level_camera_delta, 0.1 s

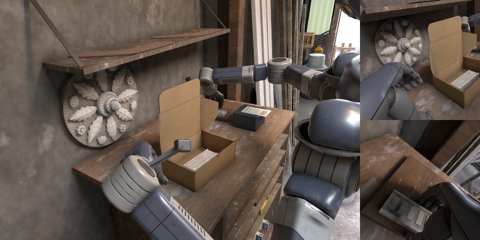R 126 524 1221, -7 100 5, 51 0 86, 58, tips 15 10 124, 21 84 126, 4 83 125, -12 84 121, -27 86 110. L -76 380 531, 26 82 52, 44 38 -82, 56, tips 15 -11 125, 21 -82 125, 4 -82 125, -13 -83 122, -27 -85 109. Base. Camera 559, -2 42 91, 100 6 0

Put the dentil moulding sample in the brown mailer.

R500502500500500500489t500509500i500493500m500492501r500492500l500493500 L500500500t500500500i500500500m500500500r500500500
